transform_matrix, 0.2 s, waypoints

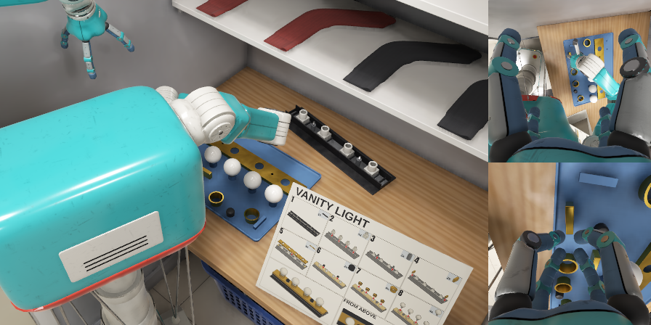R 268 -277 75, -1 0 -100, -31 -95 0, 20, tips 0 -17 123, 16 0 123, 0 17 123, -16 0 123. L 273 -140 510, 32 -19 -93, 78 -50 37, 126, tips 0 73 123, 73 0 123, 0 -73 123, -73 0 123. Base. Camera -698 70 1157, 58 -36 -73, -51 -86 2
right matrix: 0.951 -0.310 -0.008 0.268 -0.310 -0.951 0.002 -0.277 -0.008 0.001 -1.000 0.075; gripper: 0.020; thumb: 0.000 -0.017 0.123; index: 0.016 0.000 0.123; middle: 0.000 0.017 0.123; ring: -0.016 0.000 0.123
left matrix: 0.536 0.781 0.320 0.273 0.844 -0.503 -0.186 -0.140 0.016 0.370 -0.929 0.510; gripper: 0.126; thumb: 0.000 0.073 0.123; index: 0.073 0.000 0.123; middle: 0.000 -0.073 0.123; ring: -0.073 0.000 0.123
base: 0.000 0.000 0.000

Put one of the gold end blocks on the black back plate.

right matrix: 0.950 -0.311 -0.009 0.276 -0.311 -0.950 0.003 -0.273 -0.009 0.000 -1.000 0.049; gripper: 0.034; thumb: 0.000 -0.024 0.123; index: 0.023 0.000 0.123; middle: 0.000 0.023 0.123; ring: -0.024 0.000 0.123
left matrix: 0.539 0.781 0.316 0.272 0.842 -0.506 -0.186 -0.140 0.015 0.366 -0.930 0.510
